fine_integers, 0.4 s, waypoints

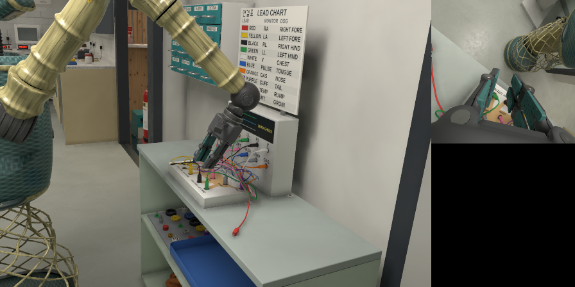R 587 -487 931, -40 24 -88, -30 87 38, 27. Base. Camera 56 -1498 1328, 47 84 -29, 88 -47 4
58673,-48695,93110,5343,-26882,-4649,2702,0,0,0

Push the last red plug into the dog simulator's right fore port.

57902,-54236,91422,4686,-23656,-1307,2756,-1,2,2
